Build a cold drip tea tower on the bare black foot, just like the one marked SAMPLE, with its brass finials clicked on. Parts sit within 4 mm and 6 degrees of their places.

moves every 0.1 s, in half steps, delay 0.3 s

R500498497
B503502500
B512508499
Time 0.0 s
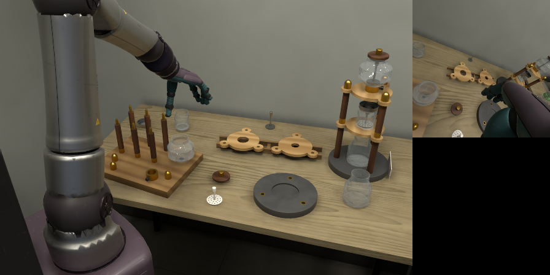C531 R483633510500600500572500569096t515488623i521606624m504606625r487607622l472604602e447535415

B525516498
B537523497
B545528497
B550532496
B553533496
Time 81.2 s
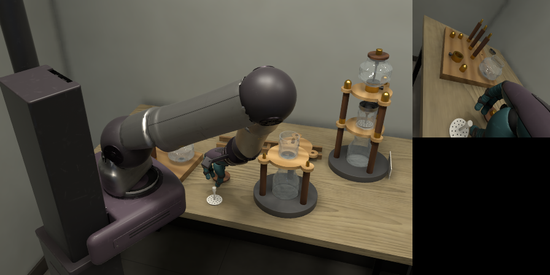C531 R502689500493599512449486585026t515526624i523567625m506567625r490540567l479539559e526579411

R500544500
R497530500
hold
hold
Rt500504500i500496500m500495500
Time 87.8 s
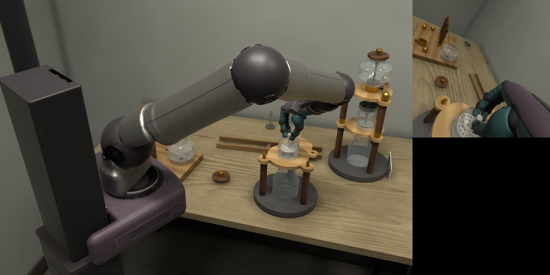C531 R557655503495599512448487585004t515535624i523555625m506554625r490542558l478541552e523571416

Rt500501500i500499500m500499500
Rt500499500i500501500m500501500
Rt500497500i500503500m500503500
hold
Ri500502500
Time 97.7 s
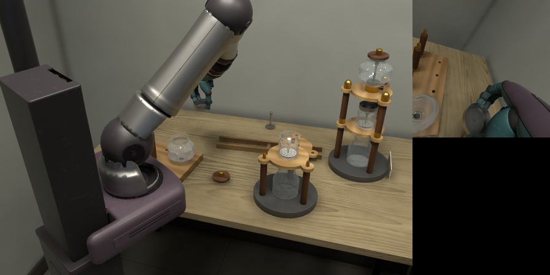C531 R498655560501600501444500583051t515513624i524579625m506579625r490542556l478541551e513557463

R596468406499504498500e496488420
R596468406e494490424
R596470406e494494430
R598472405498502501500
R598474405498502501500
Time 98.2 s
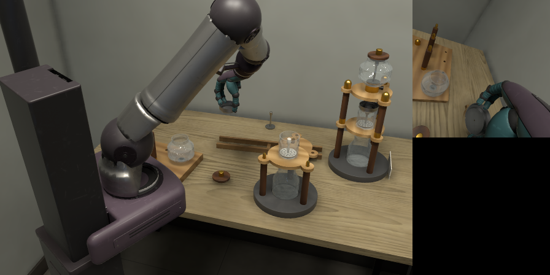C531 R519648540501600501447500585051t515513624i524579625m506579625r490543556l478541551e514554443

R598476405498504501500
R595478405
R596482406
R590488412500502500500
R582496421
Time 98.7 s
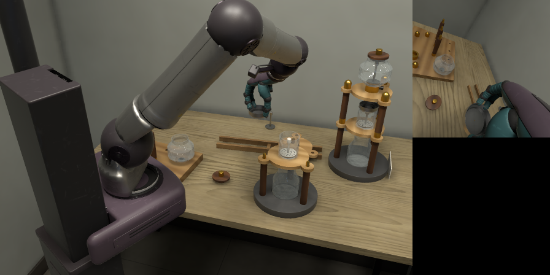C531 R543642517500600501448500586051t514513624i524579625m506579625r490543556l478541551e514555430

R558510441
R536522465
R514534486
R503536495
R499526498499500498500
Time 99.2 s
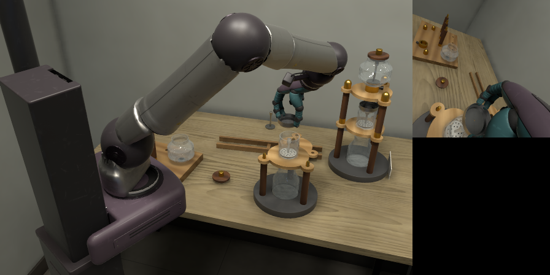C531 R557643504500600501449499586051t514513624i524579625m506579625r490543556l478541551e516560423

hold
R497502500
hold
hold
hold
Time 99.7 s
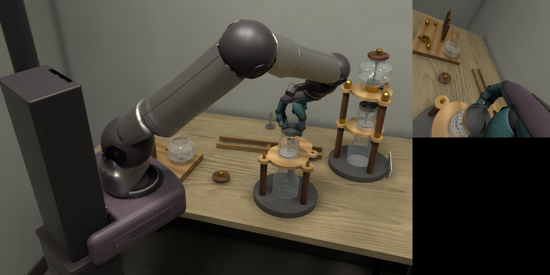C531 R557648503501600500449500586051t514513624i524579625m506579625r490543556l478541551e518562423

Rt502519497
R496500501
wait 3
R497504500
R497510500
R497516500
R497516500
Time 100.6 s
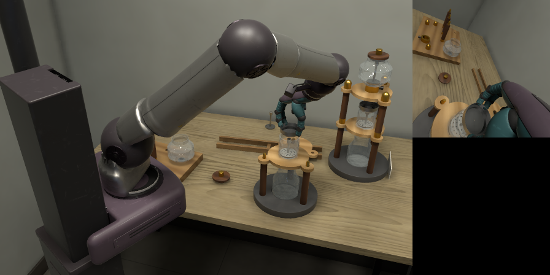C531 R557648504501600500449500586051t515513624i524579625m506579625r490543556l478541551e518562423

R497516500
R497514500
R499510498
hold
hold
